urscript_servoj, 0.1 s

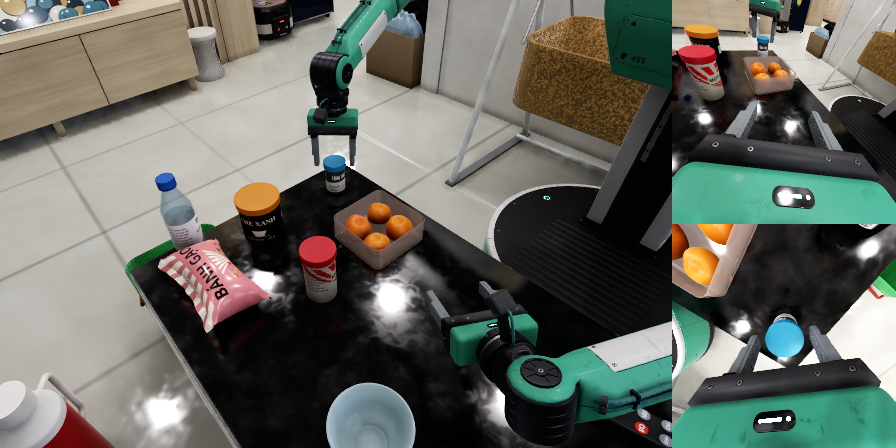R joints 2 75 -23 103 73 -67 -27, 456 -517 88, 10 9 -99, 71 -71 0, 73. L joints 41 4 -37 54 98 -93 86, 587 -57 124, -47 -83 -31, -87 49 0, 76. Torso joints 375. Camera 974 143 654, -45 -58 -68, -76 64 -4
servoj([0.0354, 1.3061, -0.3960, 1.7986, 1.2766, -1.1719, -0.4694]) # right
rq_move(86) # right
servoj([0.7210, 0.0774, -0.6404, 0.9372, 1.7095, -1.6169, 1.5015]) # left
rq_move(78) # left
set_torso([0.375])

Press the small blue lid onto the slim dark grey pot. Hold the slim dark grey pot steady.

sync()
